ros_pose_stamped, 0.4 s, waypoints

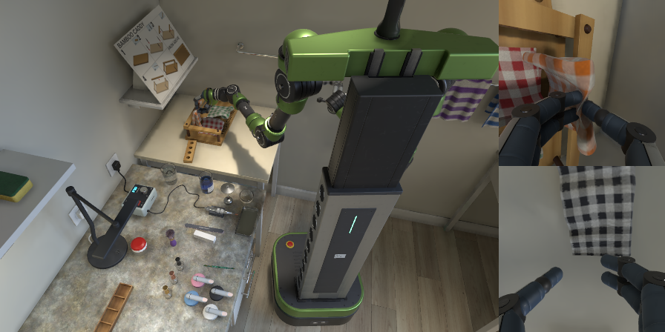R 502 -52 290, 96 -26 -11, 11 -2 99, 45, tips 0 -32 145, 12 31 147, -12 30 147. L 577 640 143, 17 63 -76, 20 73 65, 0, tips 0 8 142, 12 -8 145, -12 -9 145. Base. Camera -855 403 1219, 68 -2 -73, -2 -100 0
right_pose: {position: {x: 0.5019, y: -0.0520, z: 0.2896}, orientation: {x: 0.591, y: 0.452, z: 0.403, w: 0.532}}
right_gripper: {position: 0.0452}
right_thumb: {thumb_x: 0.0000, thumb_y: -0.0317, thumb_z: 0.1453}
right_index: {index_x: 0.0115, index_y: 0.0307, index_z: 0.1466}
right_middle: {middle_x: -0.0115, middle_y: 0.0304, middle_z: 0.1465}
left_pose: {position: {x: 0.5765, y: 0.6400, z: 0.1435}, orientation: {x: 0.128, y: 0.928, z: 0.346, w: 0.046}}
left_gripper: {position: 0.0000}
left_thumb: {thumb_x: 0.0000, thumb_y: 0.0078, thumb_z: 0.1425}
left_index: {index_x: 0.0115, index_y: -0.0080, index_z: 0.1445}
left_middle: {middle_x: -0.0115, middle_y: -0.0089, middle_z: 0.1449}
base: {forward: 0.0000, left: 0.0000, turn_left: 0.000}

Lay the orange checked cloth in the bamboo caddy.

right_pose: {position: {x: 0.5018, y: -0.0522, z: 0.2896}, orientation: {x: 0.591, y: 0.452, z: 0.403, w: 0.532}}
right_gripper: {position: 0.0455}
right_thumb: {thumb_x: 0.0000, thumb_y: -0.0313, thumb_z: 0.1453}
right_index: {index_x: 0.0115, index_y: 0.0302, index_z: 0.1466}
right_middle: {middle_x: -0.0115, middle_y: 0.0306, middle_z: 0.1465}
left_pose: {position: {x: 0.5606, y: 0.5821, z: 0.1330}, orientation: {x: 0.126, y: 0.928, z: 0.348, w: 0.049}}
left_thumb: {thumb_x: 0.0000, thumb_y: 0.0008, thumb_z: 0.1388}
left_index: {index_x: 0.0115, index_y: -0.0021, index_z: 0.1421}
left_middle: {middle_x: -0.0115, middle_y: -0.0021, middle_z: 0.1424}
